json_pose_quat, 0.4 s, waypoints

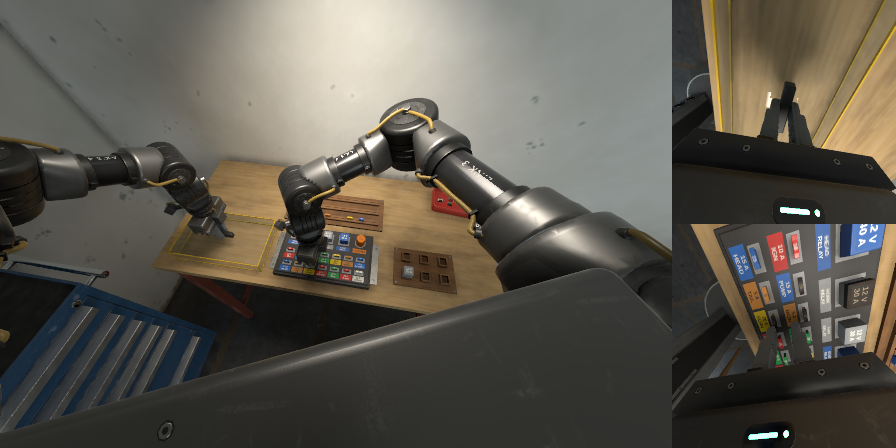R 422 -22 35, 0 0 -100, 92 -40 0, 20. L 583 249 35, 0 0 -100, 92 -39 0, 13. Base. Head -14 56. Camera 120 -17 654, 54 -14 -83, -24 -97 0
{"right": {"position": [0.422, -0.022, 0.035], "rotation": [0.001, -0.835, -0.550, -0.001], "gripper": 0.020}, "left": {"position": [0.583, 0.249, 0.035], "rotation": [0.000, -0.835, -0.550, 0.000], "gripper": 0.013}, "base": [0.000, 0.000, 0.000], "head": [-0.245, 0.976]}

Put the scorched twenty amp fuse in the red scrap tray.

{"right": {"position": [0.414, -0.009, 0.015], "rotation": [-0.004, -0.835, -0.550, -0.002]}, "left": {"position": [0.583, 0.250, 0.037], "rotation": [-0.001, -0.834, -0.551, 0.001], "gripper": 0.000}}
